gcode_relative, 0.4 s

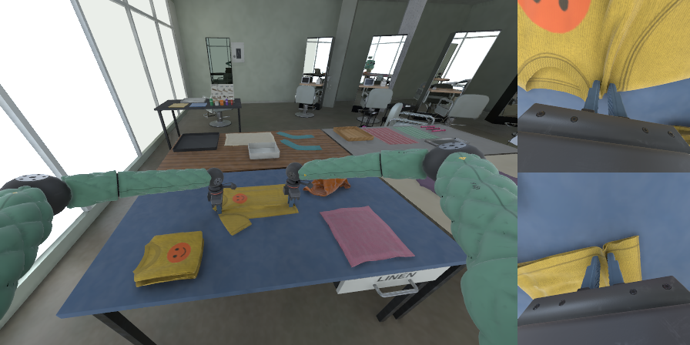R 817 -267 814, 1 1 -100, -100 0 -1, 15. L 815 111 814, 0 0 -100, -100 0 0, 16. Base. Head -7 33. Camera 153 -12 1473, 83 -10 -55, -12 -99 0

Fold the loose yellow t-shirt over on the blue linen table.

T1 G91 G1 X3.2 Y0.0 Z0.2 A-0.2 B0.3 C0.0 S8.6
T2 G91 G1 X3.0 Y0.2 Z0.1 A0.0 B0.0 C0.0 S8.5
